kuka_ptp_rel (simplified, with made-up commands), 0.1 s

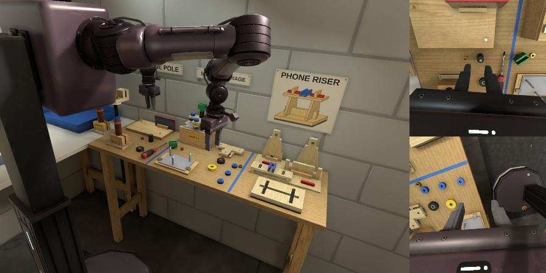R joints 108 63 -128 115 -66 -3 -128, 402 -299 211, 0 0 -100, -100 5 0, 50. L joints 97 34 -121 81 -62 7 143, 559 224 199, 6 0 -100, 9 -100 0, 25. Torso joints 874. Base. Camera -292 -740 649, 74 51 -44, 59 -81 5

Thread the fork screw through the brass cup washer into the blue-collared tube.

L: PTP_REL {A1 -3.29, A2 -3.65, A3 -0.23, A4 -6.56, A5 1.07, A6 1.68, A7 -1.87}
